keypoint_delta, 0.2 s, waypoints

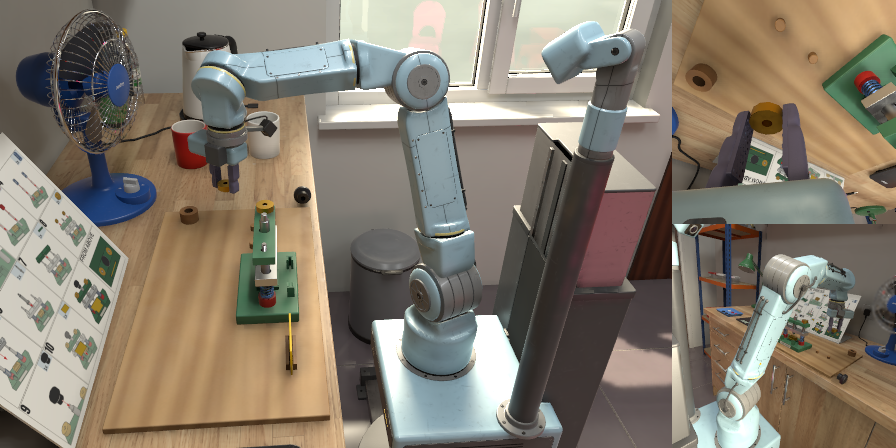R -182 530 941, 0 100 0, 86 0 -52, 29. Base. Camera 664, 1 54 84, 100 -1 0

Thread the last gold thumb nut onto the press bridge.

R516467467504500482497500517 B500500500
